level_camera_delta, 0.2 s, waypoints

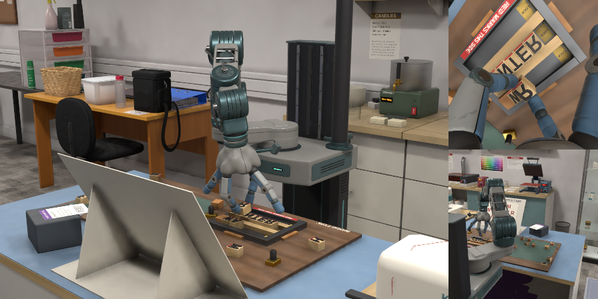R 42 498 1450, 10 99 10, -65 14 -75, 29, tips 0 -24 157, 116 0 144, 0 24 158, -120 0 142. Base. Camera 585, 0 24 97, 100 1 0

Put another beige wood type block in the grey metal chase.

R505511483500503499485t500502500i500500500m500496499r499500500
